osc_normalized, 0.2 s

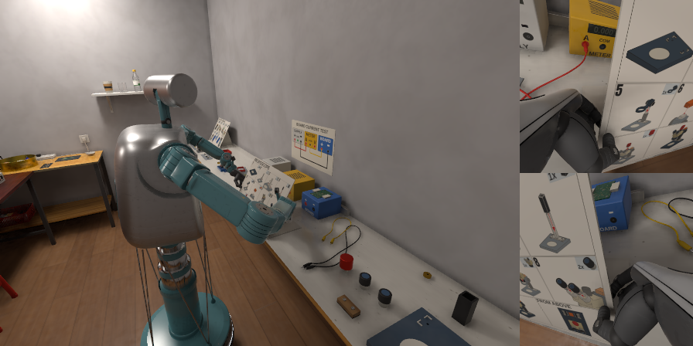R 450 -136 81, -32 77 -55, 86 0 -50, 0, tips 18 37 106, 21 51 107, 6 44 63. L 448 244 81, -32 -77 -56, -87 0 50, 0, tips 18 -36 106, 19 -51 107, 7 -44 63. Base. Camera -24 -1017 698, 40 85 -36, 90 -44 -4

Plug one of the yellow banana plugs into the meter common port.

[-0.055, 0.164, 0.000, 0.000, 0.000, 0.000, 1.00, 0.000, 0.000, 0.000, 0.000, 0.000, 0.000, 0.000, 0.000, 0.000, -0.054, 0.163, -0.001, 0.000, 0.000, 0.000, 1.00, 0.000, 0.000, 0.000, 0.000, 0.000, 0.000, 0.000, 0.000, 0.000, 0.000, 0.000, 0.000]
